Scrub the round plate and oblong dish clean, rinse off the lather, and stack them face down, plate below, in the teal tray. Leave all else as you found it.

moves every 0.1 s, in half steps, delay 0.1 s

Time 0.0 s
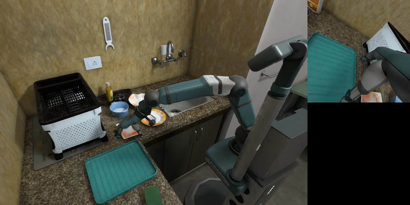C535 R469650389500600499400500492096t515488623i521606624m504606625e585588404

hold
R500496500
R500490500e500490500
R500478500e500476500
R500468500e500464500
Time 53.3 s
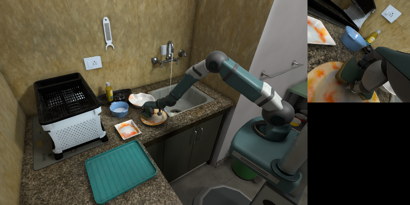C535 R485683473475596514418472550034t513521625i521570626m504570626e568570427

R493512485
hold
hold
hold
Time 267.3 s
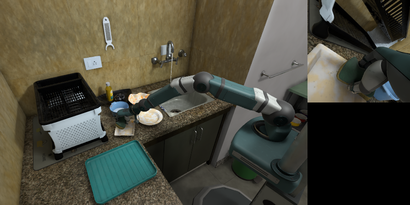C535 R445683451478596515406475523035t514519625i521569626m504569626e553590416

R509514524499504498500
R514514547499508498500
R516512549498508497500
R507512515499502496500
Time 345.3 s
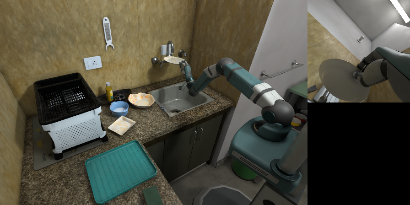C535 R548624553455483588511401487000t516547621i520558625m502557626e596590463

R496498498
R495500497
R493500495501498502500
R493498495
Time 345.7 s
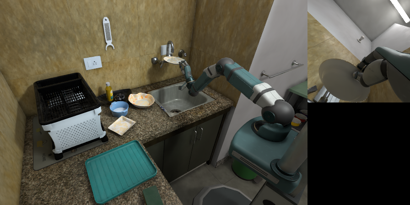C535 R548623553455483588511401487000t516547621i520558625m502557626e596590463

R495498497
hold
hold
hold
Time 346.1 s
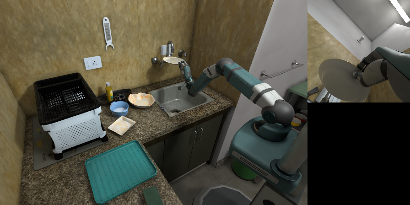C535 R547624552454483587511401487000t516547621i520558625m502557626e595590463

hold
hold
R502498499
R502496499
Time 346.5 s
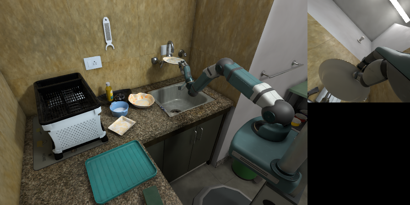C535 R547624552454483587511401487000t516547621i520558625m502557626e595590463

hold
hold
hold
hold
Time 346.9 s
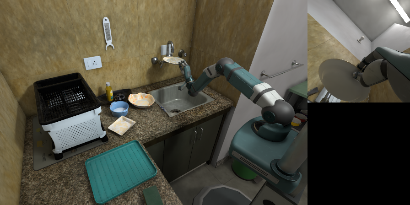C535 R547623552454483587511401487000t516547621i520558625m502557626e595590463

hold
R502500496503500500500
R503500495503502500500
R506502495503502500500
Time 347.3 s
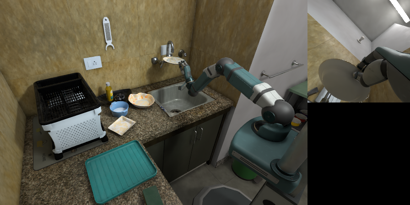C535 R547623552454483587511402487000t516547621i520558625m502557626e595590463

R509500495504502502500
R508502494506502501500
R506500495
R506500495503502500500
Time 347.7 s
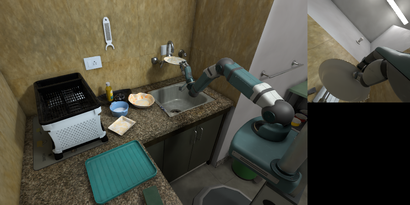C535 R549624551455481587511402484000t516547621i520558625m502557626e595590463

R508500494504502502500
R508500494506502501500
R508502497
R508500497504502502500
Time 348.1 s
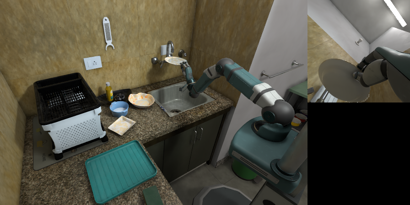C535 R550624550456479588511402482000t516547621i520558625m502557626e596591463

R506500495504502502500
hold
R503498500503502500500
hold
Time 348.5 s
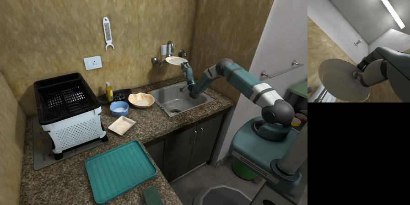C535 R551624549457478588511403481000t516547621i520558625m502557626e596591464

R501498502502502499500
hold
R501498502
hold
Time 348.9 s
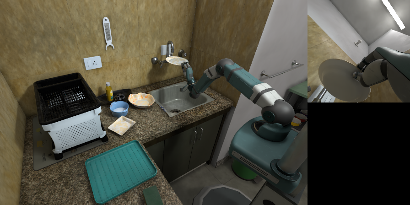C535 R552624549458478588510403480000t516547621i520558625m502557626e596591464

R503500500502502499500
hold
R501498502
hold
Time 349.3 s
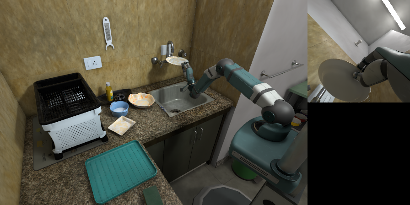C535 R552625550459478588509402480000t516547621i520558625m502557626e596591464

R501498502503502500500
R503498500
hold
R501498502502502499500
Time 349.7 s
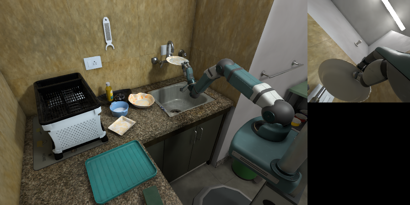C535 R552624550460477589509403479000t516547621i520558625m502557626e596592464

hold
hold
R498500497
R495498497502502499500
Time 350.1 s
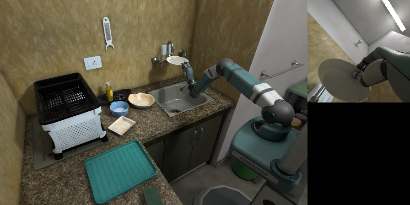C535 R553624550460477589508403479000t516547621i520558625m502557626e597592464

R495498497
R495498497
R495500497502500499500
hold
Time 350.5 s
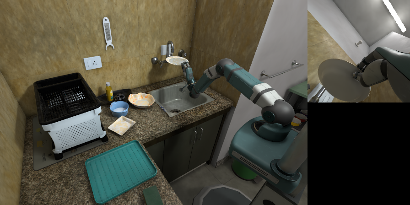C535 R552624550461478589507403478000t516547621i520558625m502557626e596591464

R496498498503502500500
R496498498504502499500
R495498497
R495498497502500499500
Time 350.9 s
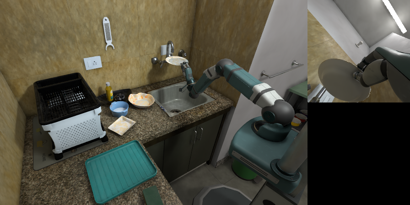C535 R551624549461477589505403477000t516547621i520558625m502557626e595592464

R495498497502500499500
hold
hold
hold
